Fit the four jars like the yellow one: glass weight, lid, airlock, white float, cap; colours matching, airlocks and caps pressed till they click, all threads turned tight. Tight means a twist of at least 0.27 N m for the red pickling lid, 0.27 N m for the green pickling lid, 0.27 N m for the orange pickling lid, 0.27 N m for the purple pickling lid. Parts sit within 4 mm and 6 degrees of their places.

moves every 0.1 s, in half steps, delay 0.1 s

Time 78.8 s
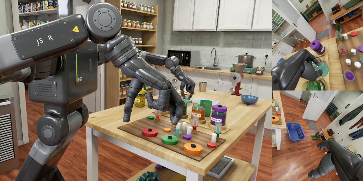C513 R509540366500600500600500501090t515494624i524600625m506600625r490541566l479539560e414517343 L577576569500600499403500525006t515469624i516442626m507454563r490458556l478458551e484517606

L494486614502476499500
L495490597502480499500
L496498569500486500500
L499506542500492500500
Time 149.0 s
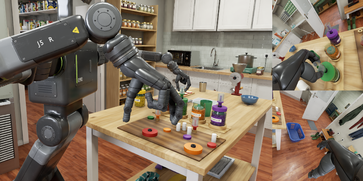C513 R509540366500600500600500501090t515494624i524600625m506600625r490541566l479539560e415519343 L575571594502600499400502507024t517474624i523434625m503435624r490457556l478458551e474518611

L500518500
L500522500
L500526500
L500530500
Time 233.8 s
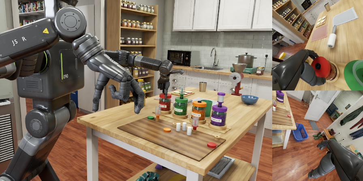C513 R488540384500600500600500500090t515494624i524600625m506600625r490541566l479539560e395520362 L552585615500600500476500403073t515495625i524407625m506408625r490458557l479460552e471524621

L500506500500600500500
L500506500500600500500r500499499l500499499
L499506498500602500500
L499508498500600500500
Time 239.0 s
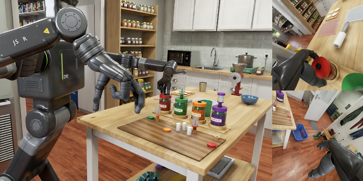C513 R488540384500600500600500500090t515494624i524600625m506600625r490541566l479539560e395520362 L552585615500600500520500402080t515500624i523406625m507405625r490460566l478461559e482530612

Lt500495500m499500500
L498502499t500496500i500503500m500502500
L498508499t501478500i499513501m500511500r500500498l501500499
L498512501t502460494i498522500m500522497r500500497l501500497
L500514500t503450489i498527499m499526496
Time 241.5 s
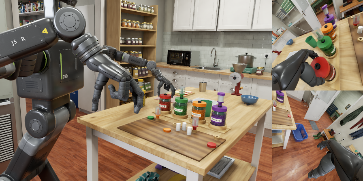C513 R488540384500600500600500500090t515494624i524600625m506600625r490541566l479539560e395520362 L552586616498600493402500519072t512495624i524408625m506408625r490457556l478458551e455520629

L499528496512572492500
L499528496505544496500
L499526496501530502500
L499526496501530502500
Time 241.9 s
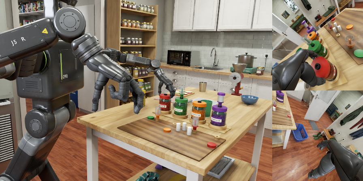C513 R488540384500600500600500500090t515494624i524600625m506600625r490541566l479539560e395520362 L552586616501600500423501564072t515496624i524408625m505409625r490457556l478458551e461524626

L499526496501530502500
L497526497501524502500
L497526497499516502500
L497526497499514502500
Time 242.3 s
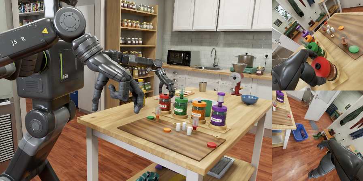C513 R488540384500600500600500500090t515494624i524600625m506600625r490541566l479539560e395520362 L552586616501600500433501575072t517496624i523408625m505409625r490457556l478458551e464526625

L496526495501514502500
L496524495501514502500
L496526495501514502500
L497526497499514502500
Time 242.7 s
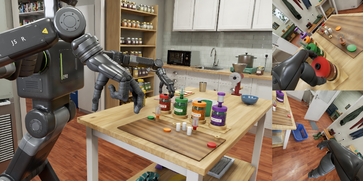C513 R488540384500600500600500500090t515494624i524600625m506600625r490541566l479539560e395520362 L552586616501600500438501579072t517496624i523408625m505410625r490457556l478458551e466526624

L497524497499514502500
L496524495501514504500
L496526495501514504500
L496526495499514502500
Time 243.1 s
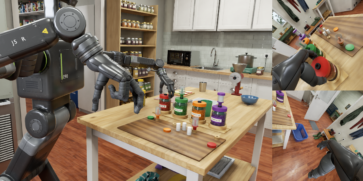C513 R488540384500600500600500500090t515494624i524600625m506600625r490541566l479539560e395520362 L553587616501600500444500583072t518496624i523408625m505410625r490457556l478458551e468527622

L495524497499514502500
L502500501500498500500
hold
L502504499500498500500
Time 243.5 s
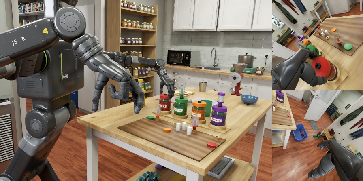C513 R488540384500600500600500500090t515494624i524600625m506600625r490541566l479539560e395520362 L553586616501600500444500583072t518496624i524408625m506410625r490457556l478458551e468527622

hold
hold
hold
Lt502449487e502494499
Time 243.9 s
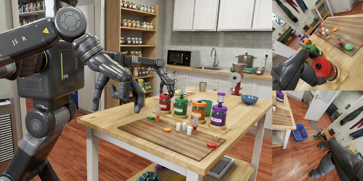C513 R488540384500600500600500500090t515494624i524600625m506600625r490541566l479539560e395520362 L553586616501600500444500583072t518496624i524409625m506410625r490457556l478458551e468527622

Le502484499
hold
Le502484499
hold
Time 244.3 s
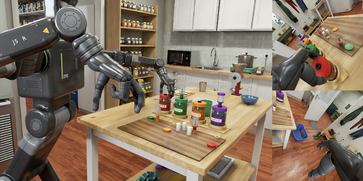C513 R488540384500600500600500500090t515494624i524600625m506600625r490541566l479539560e395519362 L553586616501600500444500583072t518496624i524408625m506410625r490457556l478458551e469524622

Le504484499
hold
Lt503449487e504482499
hold
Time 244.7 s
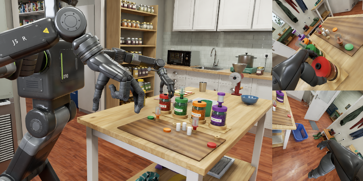C513 R488540384500600500600500500090t515494624i524600625m506600625r490541566l479539560e395520362 L553586616501600500444500583072t519496624i524408625m506410625r490457556l478458551e469521622

Le506484498
hold
Le504486499
hold
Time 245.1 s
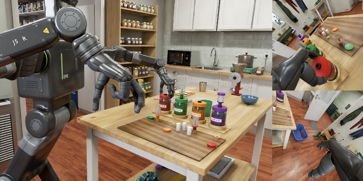C513 R488540384500600500600500500090t515494624i524600625m506600625r490541566l479539560e395520362 L553586616501600500445500583072t519496624i524409625m506410625r490457556l478458551e470519622

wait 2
L500502500t502468496i498516500m500515498
Lt500494500i500503500m500503500
L500500500t500501500i500499500m500499500
L500498500t500501500i500498500m500499500
Lt500501500i500498500m500498500
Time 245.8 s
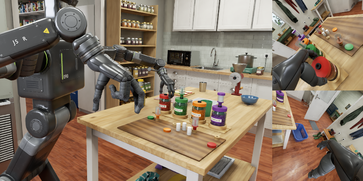C513 R488540384500600500600500500090t515494624i524600625m506600625r490541566l479539560e395520362 L553586616501600500445500583076t519499624i524407625m506408625r490457556l478458551e470518622

L500496500t500501500i500498500m500498500
Lt498507499i500494500m500493500r500502502l500501501
L498490499t497511499i500490500m500489500r500501504l501503503
L497466497500498500500t497507500i499493500m500492500r500502507l501502505
L495442489500494500500t498501501i499499500m500497500l500501503
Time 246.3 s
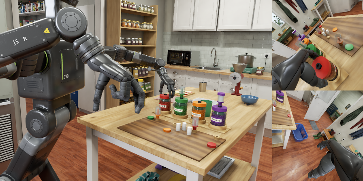C513 R488540384500600500600500500090t515494624i524600625m506600625r490541566l479539560e395520362 L553585616500600500445500583094t517508623i524397625m506399625r490458559l478461553e469517622

L484442457500486500500t499497501i499504501m500502500r500500504l500500502
L471458423500480500500t499498501i500503500m500503500r500500502l500500502
L461492401500476500500t499499500i501499499r500500502
L459520393500474500500t499499500r500500502
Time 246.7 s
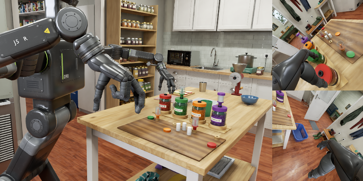C513 R489540384500600500600500500090t515494624i524600625m506600625r490541566l479539560e395520362 L550576608500600500438500578090t516507624i523403627m506400625r490459563l478461556e461516626

L458536391500474500500r500500502l501500502
L460538391498474501500i500496498r500501501
L463534400498478501500i500496498r500501501
L469530415498480501500i500496498l500500501
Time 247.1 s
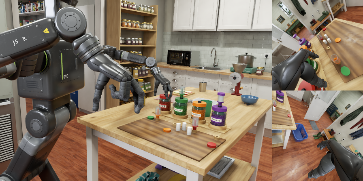C513 R488540384500600500600500500090t515494624i524600625m506600625r490541566l479539560e395520362 L542582587501600501424500565088t515506624i524405627m506401625r490459566l479461559e453518629

L477530440498486501500i500496498
L486530464498492501500i500496498
L494518487i500496498
Li501496498
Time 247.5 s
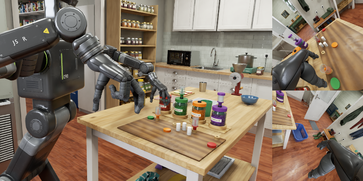C513 R488540384500600500600500500090t515494624i524600625m506600625r490541566l479539560e395520362 L537588573501600500418501557088t515506624i523405627m506401625r490460566l479461559e455519629

L500500500i501496498
Li501496498
L500502500t500498500i500494498m500503500
L502516499t500492500i500499498m500509500
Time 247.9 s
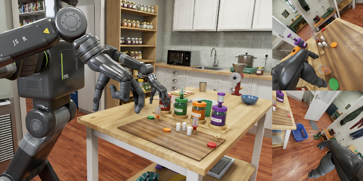C513 R488540384500600500600500500090t515494624i524600625m506600625r490541566l479539560e395520362 L536589573500600499418501557087t515505625i524405627m506401625r490460566l479461559e455519629

L502532499502498501500t500488500i500503498m500512500
L502542499t500489500m500512500
L500542500t500490500i500508499m500512500
L500532500t500491500i500511500m500505500
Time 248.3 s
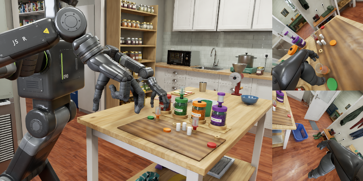C513 R488540384500600500600500500090t515494624i524600625m506600625r490541566l479539560e395520362 L537596573500600501418499557067t515493625i523408626m506414625r490460566l479461559e457519628

L500522500t500497500i500512500m500505500
L500510500t500497500i500505500
Lt500501500i500499500m500501500
Lt500489499i500504500m500505499r500500499l500500499
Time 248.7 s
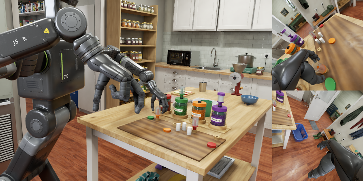C513 R488540384500600500600500500090t515494624i524600625m506600625r490541566l479539560e395520362 L536600573500600500417500557053t515488625i523419626m506420625r490460566l479461559e459520627

Lt500499500i500502500m500501500r500499500l501500500
Lt500492499i500506499m500505499r500500499
Lt500503500i500499500m500498501r500500501l500500501
Lt500503500i500499500
L502498499
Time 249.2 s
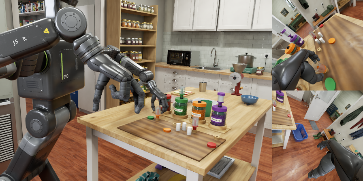C513 R488540384500600500600500500090t515494624i524600625m506600625r490541566l479539560e395520362 L536600573500600500418500557043t515481624i523423625m506424625r490460566l479461559e459520627

hold
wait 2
Lt500495500i500505500m500506500
L498498501
Lt500495500i500505500m500506500
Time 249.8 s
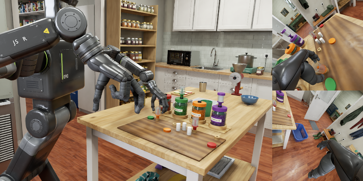C513 R488540384500600500600500500090t515494624i524600625m506600625r490541566l479539560e395520362 L537600573500600500417500556045t515484624i523423625m506424626r490460567l478461560e459520627

Lt500496500i500505500m500506500
Lt500496500i500505500m500506500
L500498500t500496500i500505500m500506500
Lt500496500i500505500m500506500
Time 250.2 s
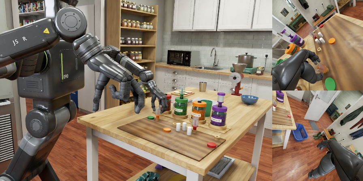C513 R488540384500600500600500500090t515494624i524600625m506600625r490541566l479539560e395520362 L536600573500600500418500557035t515479624i523429625m506430626r490460567l478461560e459520627

Lt500499500i500505500m500503500
Lt500501500i500505500m500501499
Lt500498500i500501500m500502499
Lt501487498i500503499m500506498r500500498l501500499
